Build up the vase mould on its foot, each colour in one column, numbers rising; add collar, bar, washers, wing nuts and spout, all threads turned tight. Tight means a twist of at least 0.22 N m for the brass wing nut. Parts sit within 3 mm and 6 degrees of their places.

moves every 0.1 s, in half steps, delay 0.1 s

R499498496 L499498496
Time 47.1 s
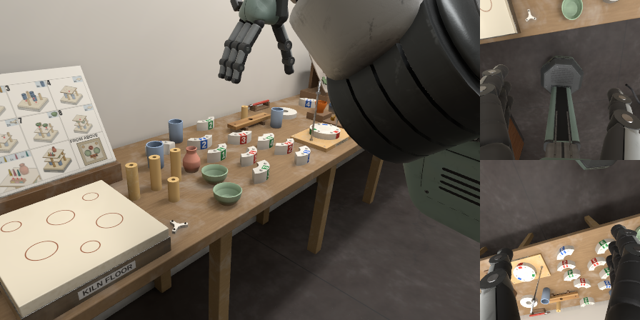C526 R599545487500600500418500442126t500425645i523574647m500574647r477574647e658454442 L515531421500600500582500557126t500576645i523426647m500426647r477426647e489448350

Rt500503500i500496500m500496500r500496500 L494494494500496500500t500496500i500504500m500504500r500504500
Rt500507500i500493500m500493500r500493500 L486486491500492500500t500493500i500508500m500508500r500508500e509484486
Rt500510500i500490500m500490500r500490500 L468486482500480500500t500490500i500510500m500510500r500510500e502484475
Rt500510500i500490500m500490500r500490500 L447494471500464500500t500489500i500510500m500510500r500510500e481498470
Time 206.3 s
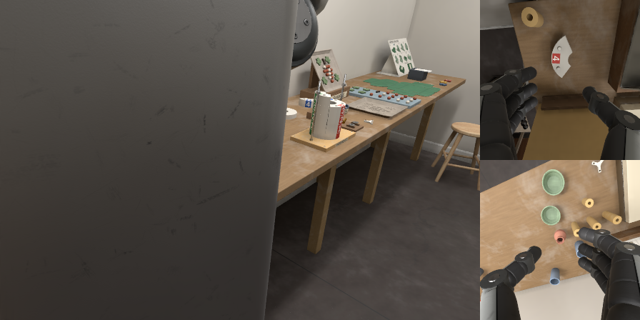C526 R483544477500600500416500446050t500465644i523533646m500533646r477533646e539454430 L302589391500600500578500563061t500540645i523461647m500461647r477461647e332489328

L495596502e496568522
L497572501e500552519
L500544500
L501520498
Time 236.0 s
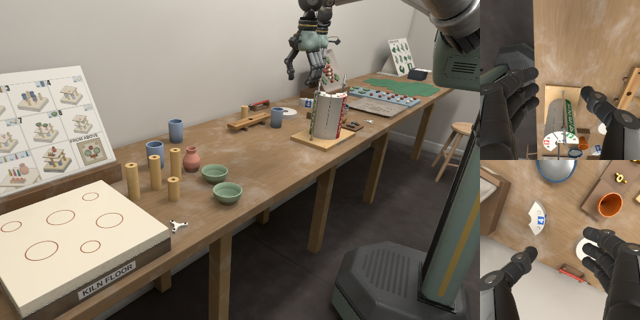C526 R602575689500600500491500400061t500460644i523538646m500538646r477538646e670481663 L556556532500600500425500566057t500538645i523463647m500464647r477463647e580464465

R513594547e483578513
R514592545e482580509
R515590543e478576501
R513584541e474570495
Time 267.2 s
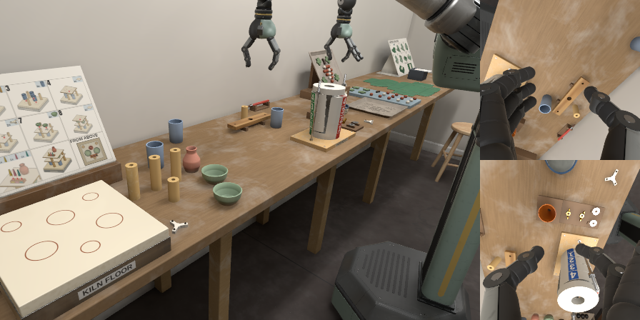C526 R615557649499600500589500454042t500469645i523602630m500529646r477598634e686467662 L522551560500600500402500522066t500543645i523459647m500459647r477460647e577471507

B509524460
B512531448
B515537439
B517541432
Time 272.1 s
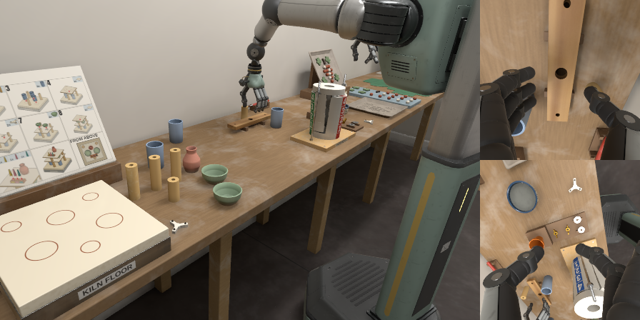C526 R643557649500600500555500417042t500469645i523602630m500529646r477598634e712467625 L520608618500600500426500567066t500543645i523459647m500459647r477460647e533508550

L499530496
L499550496
L501560498
L503554499
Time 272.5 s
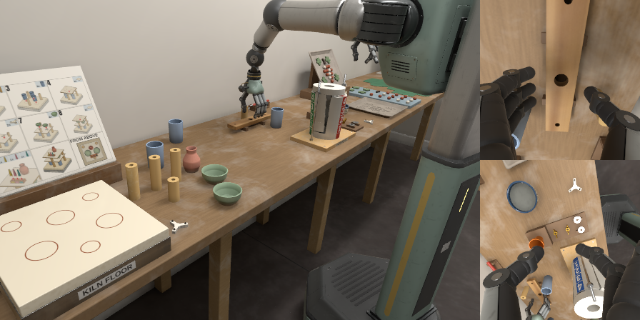C526 R643557649500600500555500417042t500469645i523602630m500529646r477598634e712467625 L520616618500600500426500567066t500543645i523459647m500459647r477460647e534512551

L503534499
L501514496
hold
hold
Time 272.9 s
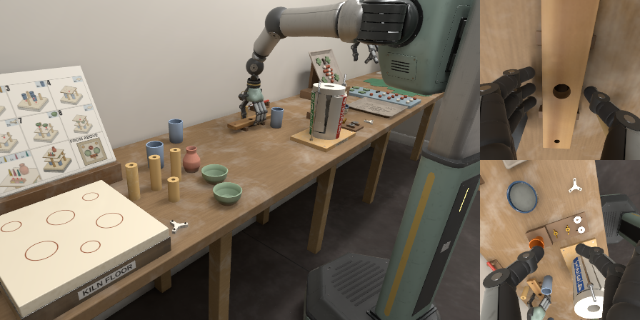C526 R643557649500600500555500417042t500469645i523602630m500529646r477598634e712467625 L520623618500600500426500567066t500543645i523459647m500459647r477460647e537518552

Lt500498500i500502500m500502500r500502500
Lt500495500i500505500m500505500r500505500
Lt500492500i500509500m500509500r500509500
Lt500489500i500511500m500511500r500511500
Lt500497500i500502500m500502500r500502500
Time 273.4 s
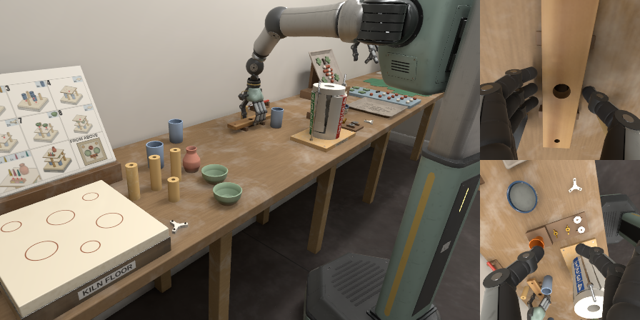C526 R643557649500600500555500417042t500469645i523602630m500529646r477598634e712467625 L520623618500600500426500567058t500539645i523463647m500463647r477464647e536518552

Lt500486497i500507499m500507499r500507499
Lt500475492i500512497m500511497r500512497
Lt500467487i500517496m500517496r500518495
Lt500471489r500517496
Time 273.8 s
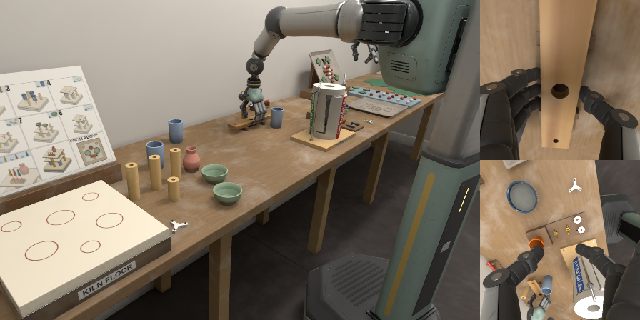C526 R643557649500600500555500417042t500469645i523602630m500529646r477598634e712467625 L520623618500600500426500567045t500532645i523469646m500469646r477469647e536518552

L501498496t500470489i500518496m500518496r500519495
Lt500472490r500518496
Lt500473491i500517496m500517496r500517496
Lt500474491m500516496
L501496496i500516496r500516496
L501482496t500475492m500515497
L499464497
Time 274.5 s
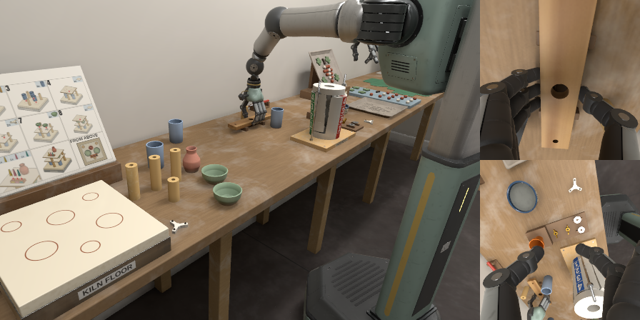C526 R643557649500600500555500417042t500469645i523602630m500529646r477598634e712467625 L520623618500600500426500567044t500531644i523469646m500469646r477470647e536518552

L499434497
L503410497
L514402490
L527402484
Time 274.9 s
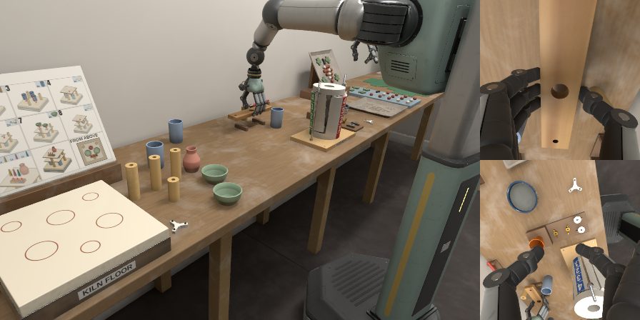C526 R643557649500600500555500417042t500469645i523602630m500529646r477598634e712467625 L520610618500600500426500567044t500531644i523469646m500469646r477470647e533509550

L545410475500502500500
L561420471e488442475
L569428467498502499500e497440480
L576432465498504499500e502440482
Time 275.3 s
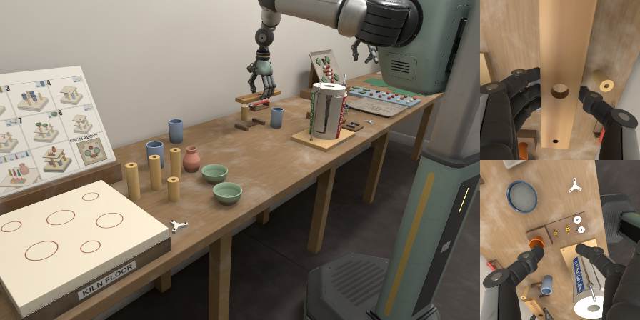C526 R643557649500600500555500417042t500469645i523602630m500529646r477598634e712467625 L530591614500600501427499568044t500531644i523469646m500469646r477470647e529496543

L578440464499504497500e508438484
L579442462e509448486
L579442462498502499500e514450490
L582444461498504499500e518448491
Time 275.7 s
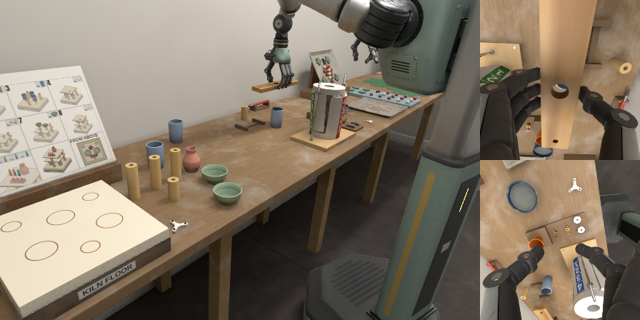C526 R643557649500600500555500417042t500469645i523602630m500529646r477598634e712467625 L544579607500600500428500570044t500531644i523469646m500469646r477470647e529482538

L582446461499504497500e517456493
L582446461t500476493i500515497r500515497e517462493
L578448464499502497500e527452495
L574450464498504499500e529452495
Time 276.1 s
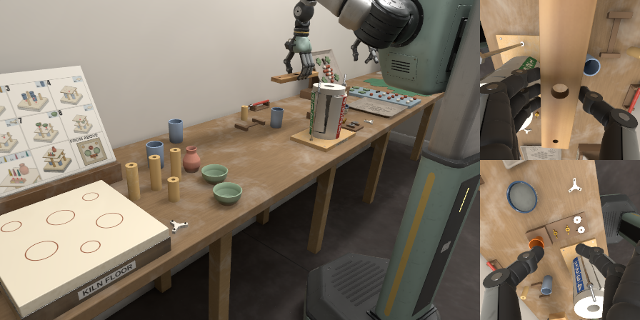C526 R643557649500600500555500417042t500469645i523602630m500529646r477598634e712467625 L565566598500600499430501571044t500531644i523469646m500469646r477470647e532472535

L556462473e522470499
L534476482
L516488491t500476493i500514497m500513497r500514497
hold
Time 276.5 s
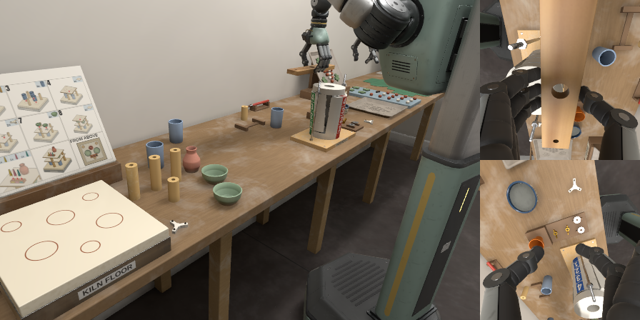C526 R643557649499600500555500417042t500469645i523602630m500529646r477598634e712467625 L577558592500600499431501572044t500532645i523470646m500470646r477470647e537464534

hold
Lt500477493
L503498497
L516498497501502498500
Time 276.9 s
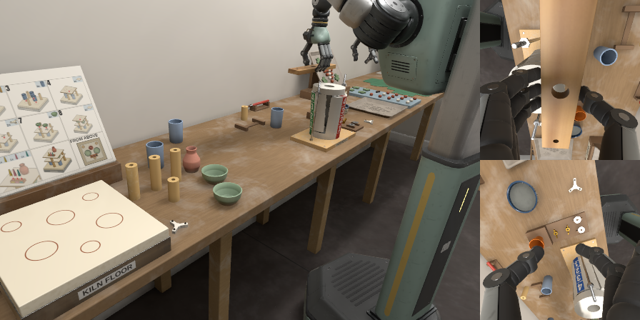C526 R643557649500600500555500417042t500469645i523602630m500529646r477598634e712467625 L578557592500600498431502572044t500532645i523470646m500470646r477470647e537464534

L533500497
L558502499498504499500
L577504499
L570508499498502499500
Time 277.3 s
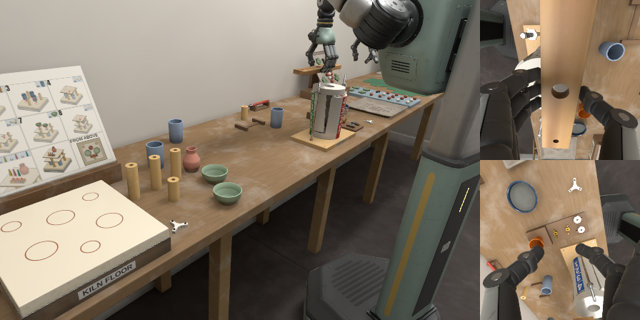C526 R643557649500600500555500417042t500469645i523602630m500529646r477598634e712467625 L585558592501600498433502574044t500532645i523470646m500470646r477470647e540464537

L549512498
L522516497501502498500
L504518495
L498518495
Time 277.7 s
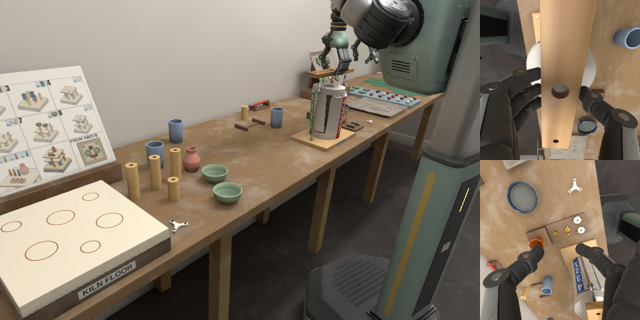C526 R643557649499600500555500417042t500469645i523602630m500529646r477598634e712467625 L596561592501600497434503575044t500532645i523470646m500470646r477470647e545466544

L499514497
L501508498
hold
hold
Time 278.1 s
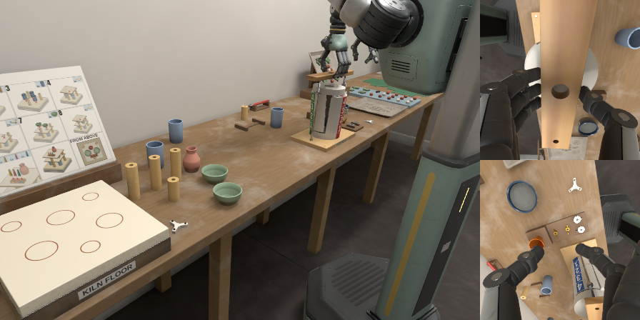C526 R643557649500600500556501417042t500469645i523602630m500529646r477598634e712467625 L596563592502600497434503575044t500532645i523470646m500470646r477470647e544467545

hold
L501492498e507490498
L499476497
L488466498
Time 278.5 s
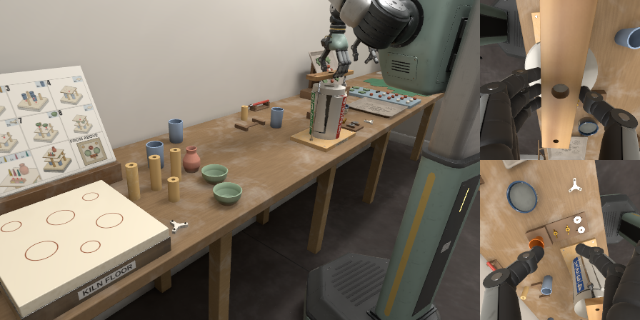C526 R643557649500600500555500417042t500469645i523602630m500529646r477598634e712467625 L596563592502600497434504575044t500532645i523470646m500470646r477470647e545467544

L472468496501500503500
L445484500
L423498503503498503500
L429504503
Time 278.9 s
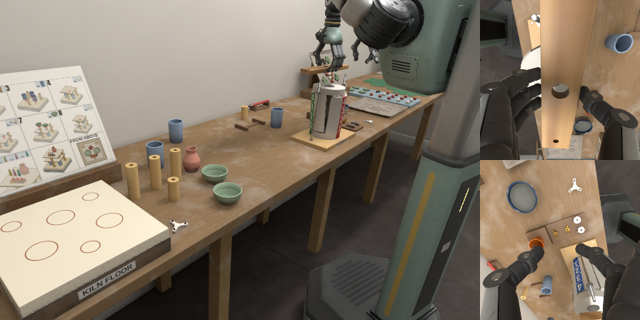C526 R643557649499600500555501417042t500469645i523602630m500529646r477598634e712467625 L588557593500600498434502575044t500532645i523470646m500470646r477470647e543463540

L453502501501500503500
L479500499
hold
hold
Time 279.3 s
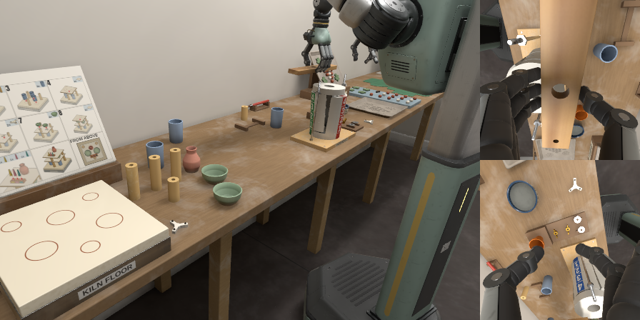C526 R643557649500600500555500417042t500469645i523602630m500529646r477598634e712467625 L579558593499600498433501574044t500532645i523470646m500470646r477470647e538464536

hold
L514500496
L531500496
L557500495500502500500
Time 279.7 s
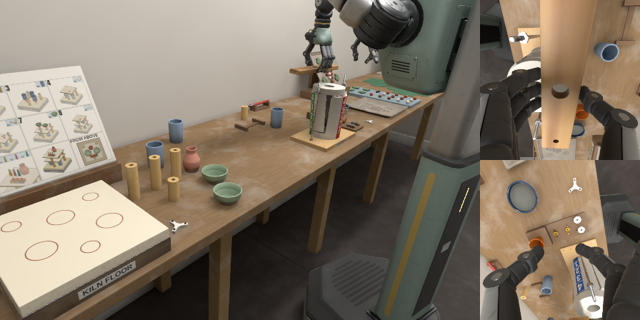C526 R643557649500600500555500417042t500469645i523602630m500529646r477598634e712467625 L581558593499600498433500574044t500532645i523470646m500470646r477470647e539464537

L575502492499502497500e533500533
L568508492e530502530
L546512495
L522516497
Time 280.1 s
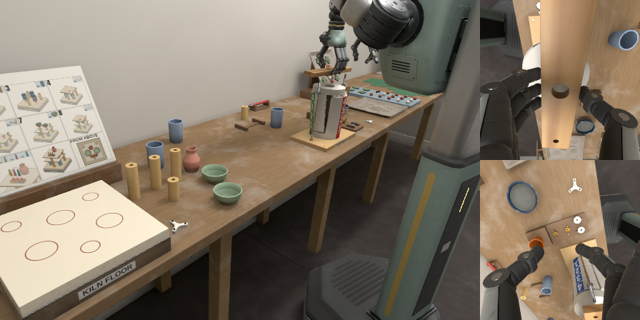C526 R643557649499600500555500417042t500469645i523602630m500529646r477598634e712467625 L595560592500600498434502575044t500532645i523470646m500470646r477470647e545464542

L503516497
L498516495
L499514496
hold
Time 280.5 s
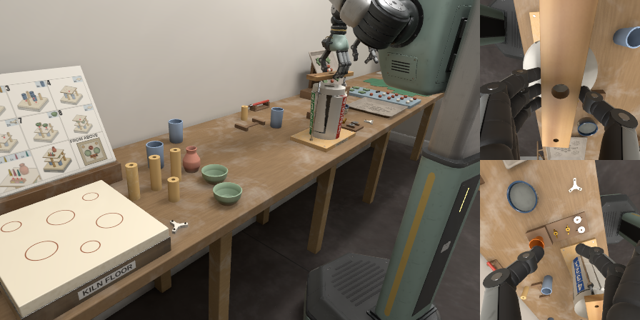C526 R643557649500600500555500417042t500469645i523602630m500529646r477598634e712467625 L596564592500600498434502575044t500532645i523470646m500470646r477470647e546466545

hold
L499500497
hold
L499496497
L499484497
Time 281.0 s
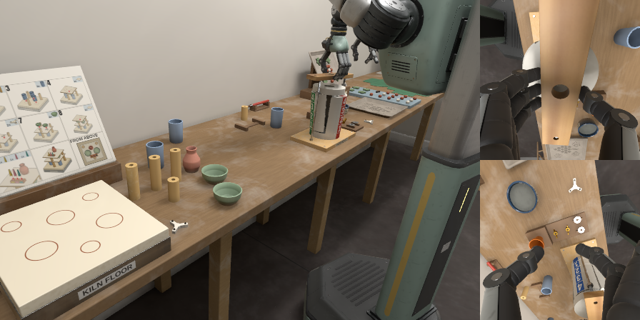C526 R643557649499600500555500417042t500469645i523602630m500529646r477598634e712467625 L596564592500600497434502575044t500532645i523470646m500470646r477470647e546467546

L497468497
L488464498503500497500
L473468499
L442482501505500498500
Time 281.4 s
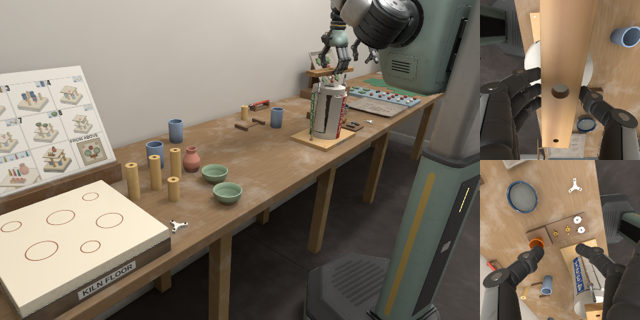C526 R643557649499600500555500417042t500469645i523602630m500529646r477598634e712467625 L595559593501600498434502575044t500532645i523470646m500470646r477470647e545465543

L420492504508500496500
L430498501506500496500
L454500499e480502478
L479498499e493496489
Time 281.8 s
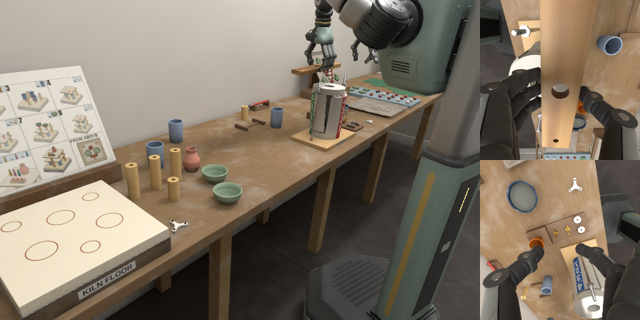C526 R643557649500600500556500417042t500469645i523602630m500529646r477598634e712467625 L581557594504600502434501575044t500532645i523470646m500470646r477470647e536465534

L496498499502500501500
hold
hold
L514498496
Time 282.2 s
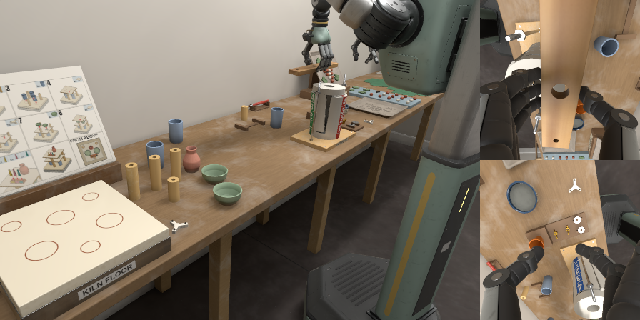C526 R643557649499600500555500417042t500469645i523602630m500529646r477598634e712467625 L579557594504600503434500575044t500532645i523470646m500470646r477470647e535465533

L532500494497500501500
L556502492495500502500
L575506492493500502500
L566510493495500502500
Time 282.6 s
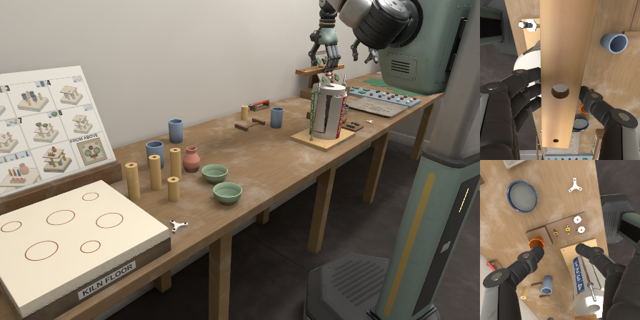C526 R643557649500600500555500417042t500469645i523602630m500529646r477598634e712467625 L586558593503600501434501575044t500532645i523470646m500470646r477470647e539465537

L544514494
L521516495498500499500
L505518493
L498516495
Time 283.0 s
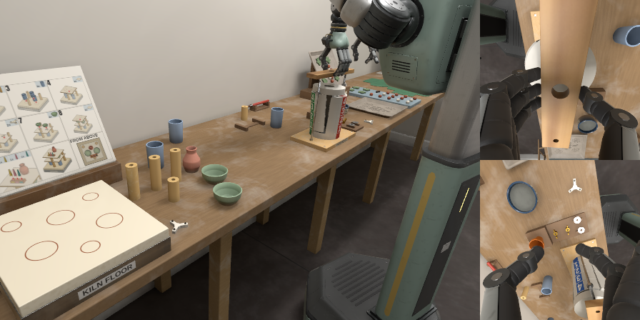C526 R643557649499600500555500417042t500469645i523602630m500529646r477598634e712467625 L596562592502600498434503575044t500532645i523470646m500470646r477470647e545466544

L499512497
L501508498
hold
hold
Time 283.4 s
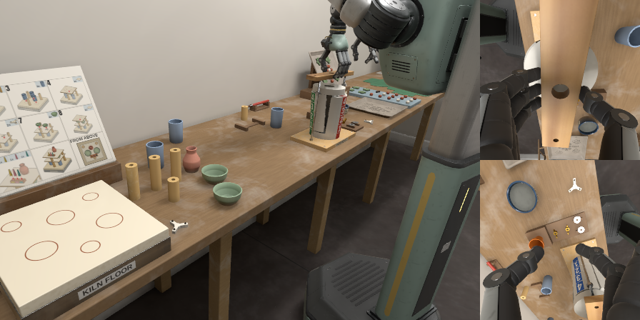C526 R643557649499600500556501417042t500469645i523602630m500529646r477598634e712467625 L596564592502600498434503575044t500532645i523470646m500470646r477470647e545467545

hold
Rr500504496
Rt500494503i500497502m500507502r500501500 L499498496
Rt500479505i500489508m500518504r500492506
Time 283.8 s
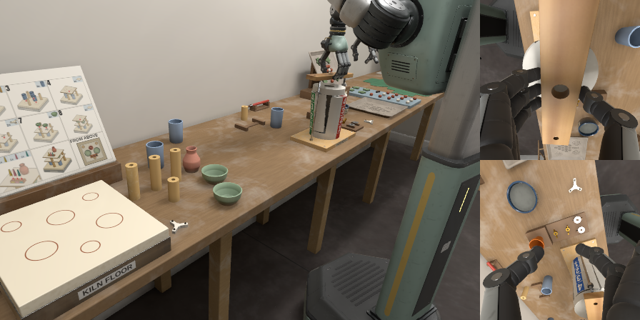C526 R643557649500600500555500417042t500469645i523601630m500529647r477598634e712467625 L596564593502600497434503575044t500532645i523470646m500470646r477470647e545468545

Rt500465503i500483512m500535502r500487509
Rt500465499i500480511m500536499r500478512
Rt500471495i500487506m500524497
Ri500494501m500514496
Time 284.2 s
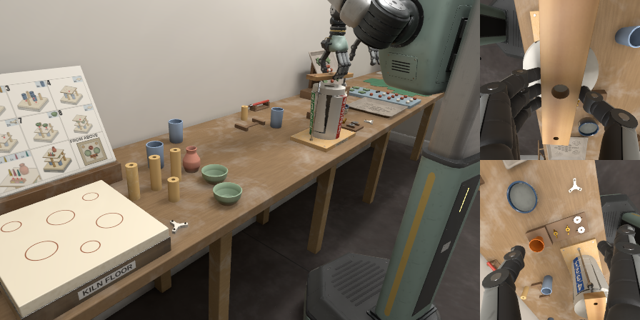C526 R643557649499600500555500417111t500436649i523578647m500565649r477581644e712467625 L596564593502600497434503575044t500532645i523470646m500470646r477470647e545468545

Ri500500498
Rm500504499
Rt500500499i500499498m500499499r500497500 L499498496
Rt500504500i500495500m500494500r500494500 L499486496
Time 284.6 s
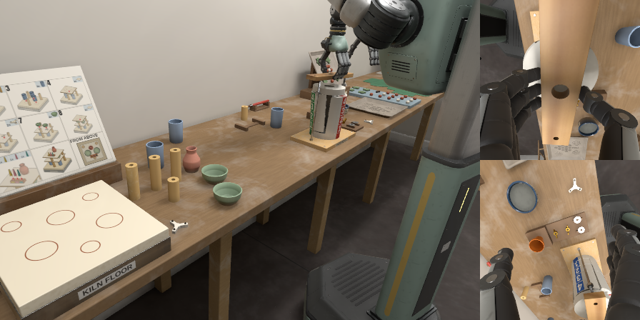C526 R643557649499600500555500417126t500425645i523574647m500574647r477574647e712467625 L596564592502600497434503575044t500532645i523470646m500470646r477470647e545468545

Rt500508500i500492500m500491500r500492500 L499474497
Rt500510500i500490500m500490500r500491500 L495458496t500478494i500513497r500514496e503476484
Rt500510500i500490500m500490500r500490500 L491452490e500470477
Rt500508500i500490500m500490500r500489500 L469464472502500501500
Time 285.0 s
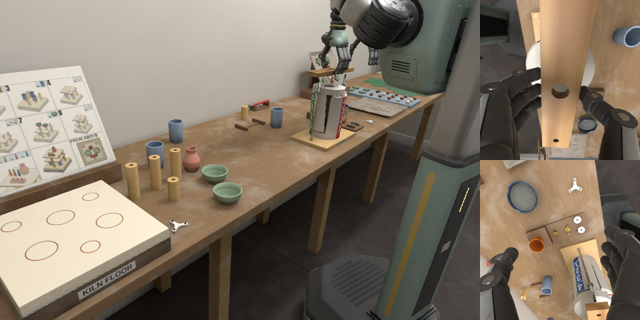C526 R643557649500600500556500417111t500434645i523563647m500562647r477564647e712467625 L596558592502600498434503575044t500532645i523470646m500470646r477470647e545465543

R499498496t500507500i500489500m500489500r500489500 L444482453
R492488487t500506500i500489500m500489500r500489500 L425494442
R482480473500498500500t500507500i500488500m500488500r500489500 L415498434
R468482446500494500500t500507499i500489500m500488500r500489500 L414500432502500501500e447502416
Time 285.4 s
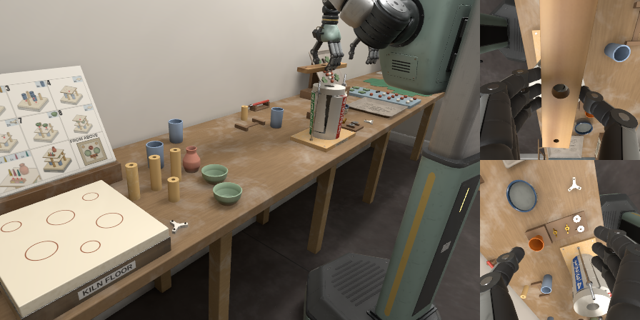C526 R642555648499600500556501417090t500442646i523551647m500550647r477551647e712466625 L583555582501600498434502575044t500532645i523470646m500470646r477470647e536462532

R456490421500490500500t500508499i500488500m500489500r500489500 L416500432e464486409
R449498410500490500500t500509500i500495500m500495500r500496500 L416500432e467492406
R446506407500490500500t500510500i500495500m500496500r500495500 L416500430499500502500
R446512407500490500500t500510500r500496500 L418500433
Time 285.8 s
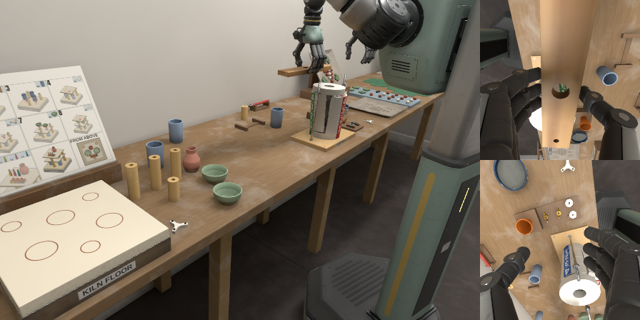C526 R632554631500600501561501421071t500450645i523540647m500539647r477541647e706463625 L564555568501600500434501575044t500532645i523470646m500470646r477470647e526462510

R445514409498490499500t500501500i500499500m500499500r500499500e435490498 L417500435
R446514407498490499500t500507499i500494499m500494499r500494499e427490496 L417500435
R446514407499490502500t500501500i500499500m500499500r500499500e426494493 L424500437501500503500
R448514407499488502500t500504500e420498491 L444498453
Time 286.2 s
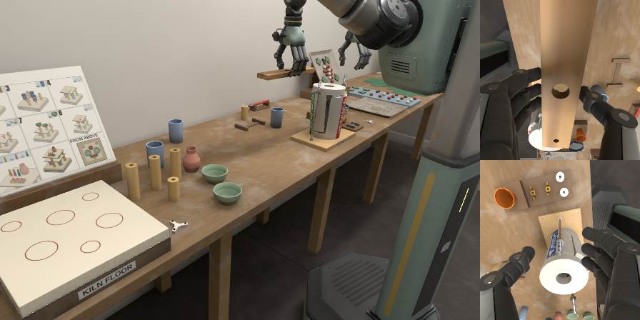C526 R620558611500600501567500426061t500457645i523536646m500535646r477536647e691461624 L546556554501600500434501575044t500532645i523470646m500470646r477470647e518468490

R450514408498488499500t500506500i500498500m500499500r500498500e415498487 L466498471e499506466
R452516413497490501500t500515498i500493499m500494499r500493499e417500482 L485498488e504492489
R456516419499492502500t500502500i500501500m500501500r500501500
R466510439499494502500r500503500
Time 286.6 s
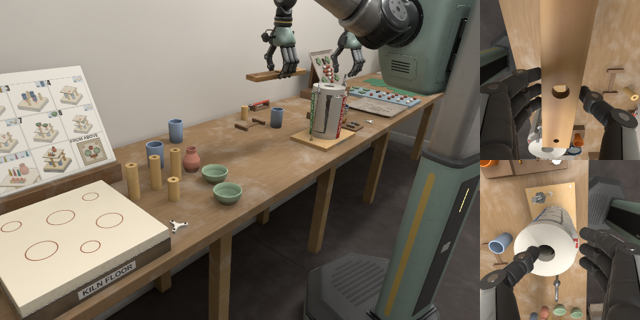C526 R608561591500600500573500432050t500466644i523533646m500533646r477533646e673460621 L538556548500600501434500575044t500532645i523470646m500470646r477470647e517471479

R479506459 L504496499
R492502480500498500500
hold
hold
